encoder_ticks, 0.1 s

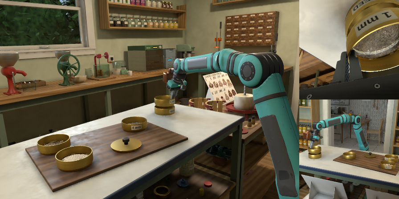R joints 21 21 76 4 57 -9, 914 -309 947, 43 -10 -90, 23 97 0, 4. Camera -50 770 1283, 72 -66 -23, -68 -73 -4
2284,2288,2915,2093,2693,1945,4

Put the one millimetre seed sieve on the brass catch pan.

2283,2289,2931,2096,2676,1944,0
